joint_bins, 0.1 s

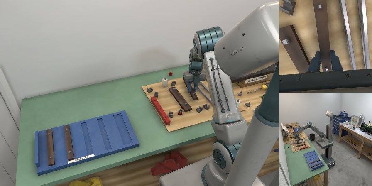R joints 4 38 -23 98 18 48 -19, 560 -187 50, 1 0 -100, -27 -96 0, 23. Torso joints 508. Camera -251 472 846, 72 -30 -63, -40 -92 -1

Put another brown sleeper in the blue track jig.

120 121 128 132 125 132 134 0 128
